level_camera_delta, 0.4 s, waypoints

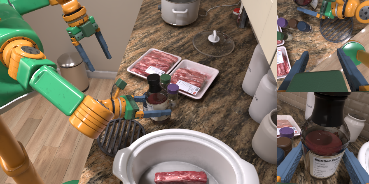R 59 562 552, 92 26 30, 34 -14 -93, 73. L -141 438 636, 32 94 -11, -69 15 -71, 62. Camera 716, -2 67 74, 100 3 0

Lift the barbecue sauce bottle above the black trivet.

R404510523493478491490 L504511500501501499500
